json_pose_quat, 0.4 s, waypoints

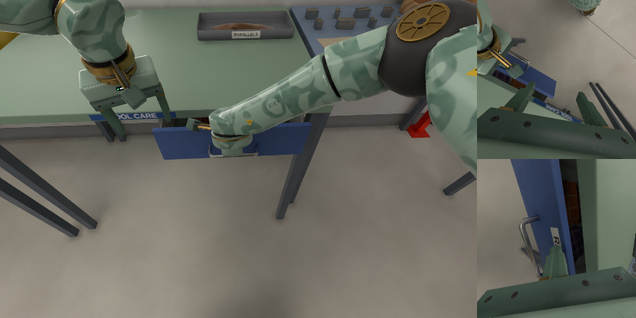R 623 -5 816, 64 1 -76, 76 3 64, 0. L 526 167 966, 14 0 -99, -32 95 -5, 81. Base. Head -3 52. Camera 179 -4 1276, 61 -3 -79, -5 -100 0
{"right": {"position": [0.623, -0.005, 0.816], "rotation": [0.244, 0.652, 0.676, 0.242], "gripper": 0.000}, "left": {"position": [0.526, 0.167, 0.966], "rotation": [0.068, -0.165, 0.984, -0.012], "gripper": 0.081}, "base": [0.000, 0.000, 0.000], "head": [-0.053, 0.909]}

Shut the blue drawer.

{"right": {"position": [0.643, -0.004, 0.816], "rotation": [0.246, 0.651, 0.675, 0.244]}, "left": {"rotation": [0.067, -0.158, 0.985, -0.011]}, "head": [-0.051, 0.904]}
